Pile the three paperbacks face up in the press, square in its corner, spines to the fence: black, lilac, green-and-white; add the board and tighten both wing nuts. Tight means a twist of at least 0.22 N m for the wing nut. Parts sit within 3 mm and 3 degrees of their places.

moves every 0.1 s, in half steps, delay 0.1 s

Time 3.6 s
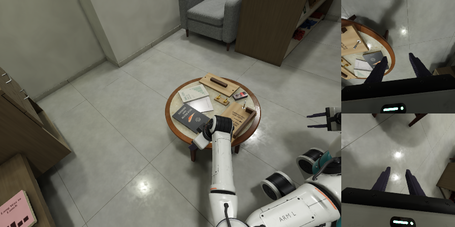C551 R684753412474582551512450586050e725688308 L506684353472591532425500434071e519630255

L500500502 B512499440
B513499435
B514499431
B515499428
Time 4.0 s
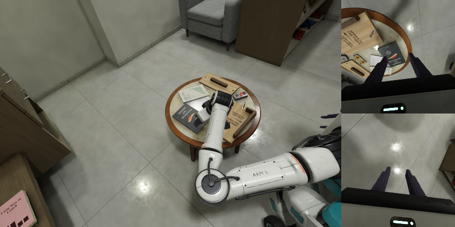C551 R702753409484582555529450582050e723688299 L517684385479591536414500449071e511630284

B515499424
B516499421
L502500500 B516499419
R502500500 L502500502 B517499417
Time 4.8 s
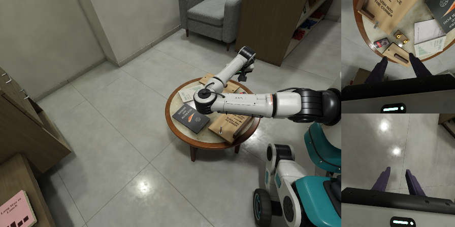C551 R744753385512582556564450559050e712688279 L569684452498591542400500495071e517631365

B516498420
B516499422
B515499425
B514499428
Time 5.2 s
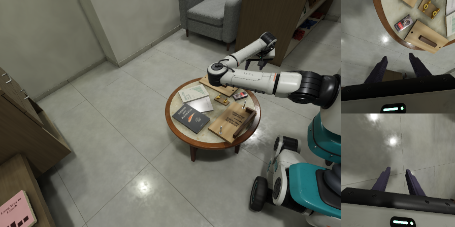C551 R760753367525582551576450542050e702688271 L606685473508591541402500519071e534631402

B514499432
L498500500 B513500437
B512500442
B510499448
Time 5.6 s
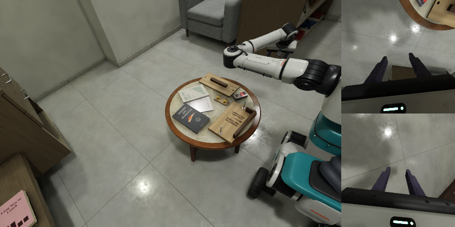C551 R769753349535582545583450525050e693688267 L639685484516591539408500539071e556631429

B509499454
R500500502 L500500498502500500500 B508500460
B507500466
L498500500 B506500473
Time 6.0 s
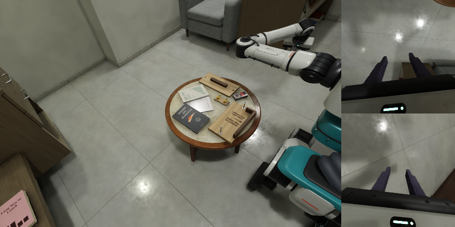C551 R773753336541582540586450514050e686688265 L662685487521591537414500551071e573630445

B504500480
B502500488
R500500502 L498498500
B502500501
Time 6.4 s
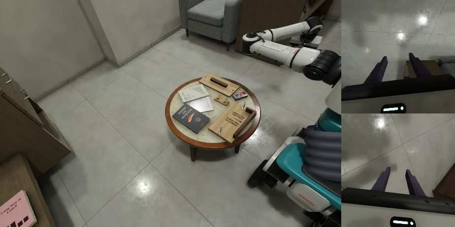C551 R774753331543582538586450509050e683688264 L671685488523591536417500555071e582630452

B505500504
B509500507
B513500510
B516500514
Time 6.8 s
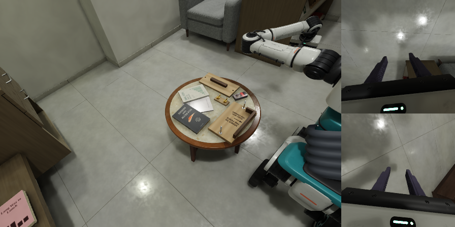C551 R776753335542582538586450511050e685688266 L671684490523590536416500554071e582629452

B519500517
B523501520
R500500500500498500500 B527501523
L498502500 B531501526
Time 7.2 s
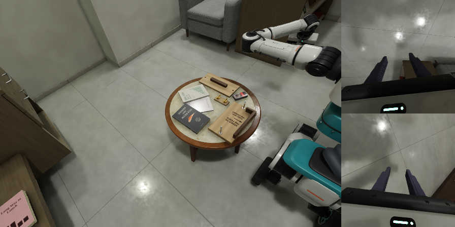C551 R782753347540582541585450516050e694688273 L669684497521590537413500549071e582629454

B534501529
B537501532
B539501535
B543501538
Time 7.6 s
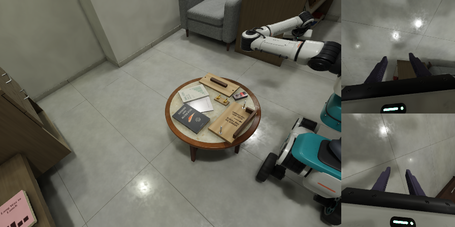C551 R791753370536582545583450524050e710688287 L665684508517590539409500541071e582628457

B546502540
R500500502 B549502543
B552502545
B554502547
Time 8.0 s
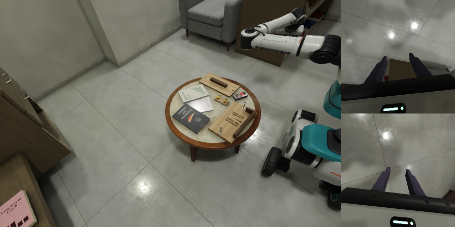C551 R801753401530582549580450534050e730688308 L657684522512590541404500529071e582628461

B557503550
B559503552
B562503554
B564503555
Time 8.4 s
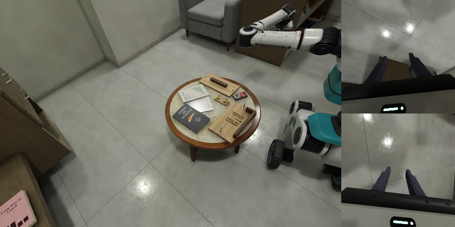C551 R806753440522582553574450546050e751688337 L647684538506590542401500514071e581628466

L498500500 B566504557
B567504559
B569504560
B570504561
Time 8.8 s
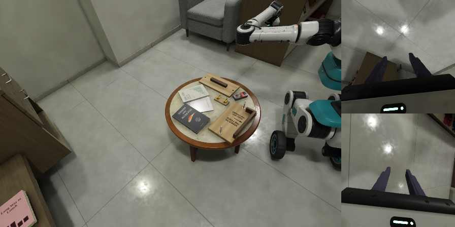C551 R805753486513582556564450558050e768688374 L631684554499590543400500497071e579628471

B572504563
B573504564
R498500500 B574504565
B574505565
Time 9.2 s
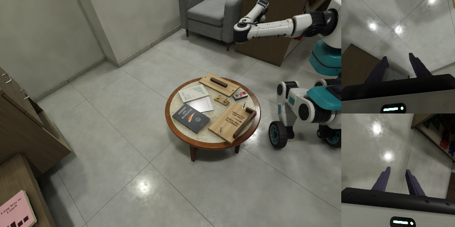C551 R795753535502582557552450570050e781688417 L611684568490590541402500478071e576628477

B575505565
B575505566
B576504566
B576504566
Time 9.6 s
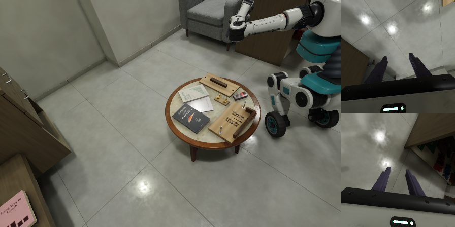C551 R775753583490582556537450579050e784688464 L588684578482590539409500459071e572628482

B576504566
B575505566
B575505566
B574505565
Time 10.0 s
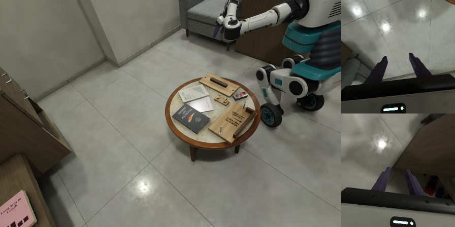C551 R745753626479582553521450584050e778688512 L563684584475590534419500441071e567628487

B573504564
B572504563
B572504562
B570504561
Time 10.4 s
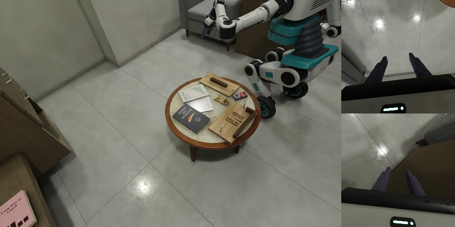C551 R709753661469582548504450587050e763688555 L538684584469590529432500427071e561628490

B568504560
B566504558
B565503556
B563503555
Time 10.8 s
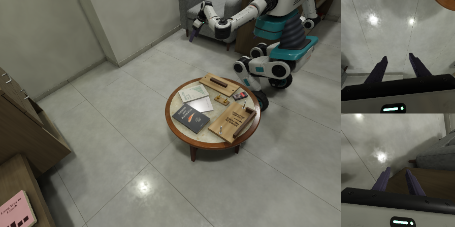C551 R670753686461582542488450586050e741688593 L515684581464591523446500416071e555628491

B561503553
B558503551
B556502549
B553502547
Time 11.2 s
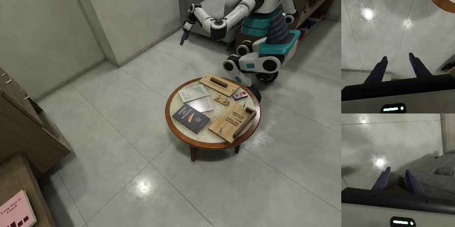C551 R632753703455582535475450583050e717688623 L496684574461591517460500408071e549628492

B551502544
L500500500 B548502541
R502500500 B545501539
B541501536
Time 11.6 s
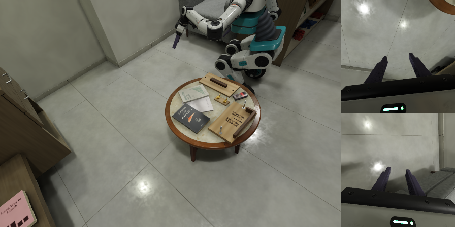C551 R599753712451582529464450579050e693688644 L481684566459591511473500404071e544628492

B538501534
B535501531
B532501528
L500500502 B529501525
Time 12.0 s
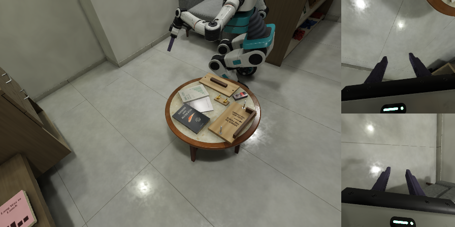C551 R573753716448582524456450575050e673688658 L471684559458591507483500402071e541628492

B525501522
B522500519
R502498502 L500500500 B518500515
B514500512
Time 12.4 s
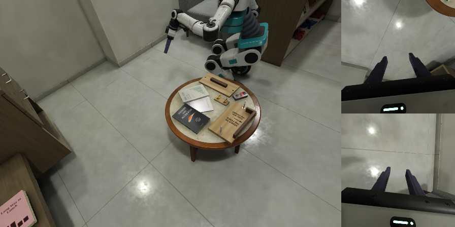C551 R557753717447582520451450572050e659688666 L465684554458591504489500401071e538629491

R500500500 B511500509
B507500507
hold
B502500502
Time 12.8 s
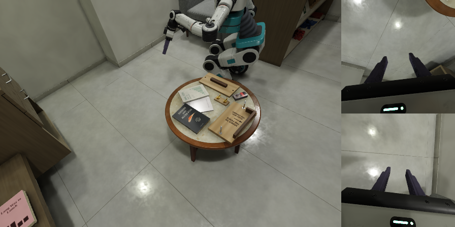C551 R550753717446582519449450571050e653688670 L462685552458591503492500400071e537629491

B506500504
B511500509
B516500513
B521500518
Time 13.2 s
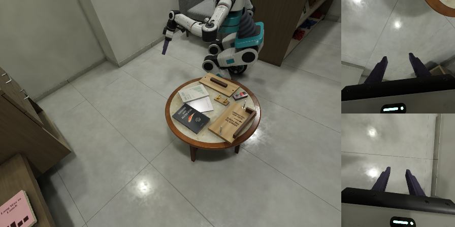C551 R545753717446582518448450570050e650688671 L460684550457590503493500400071e537629491

B526501522
B531501526
B535501529
B539501533
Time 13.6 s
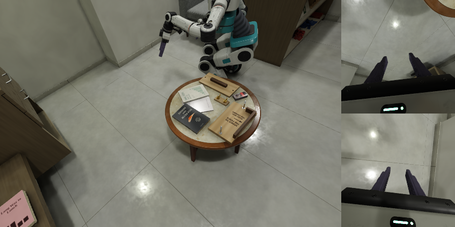C551 R527753717444582514444450566050e635688678 L454684544457590500500500400071e534629490

L500500498 B543501537
B548502540
B552502543
R498500498 L500502500 B555502546
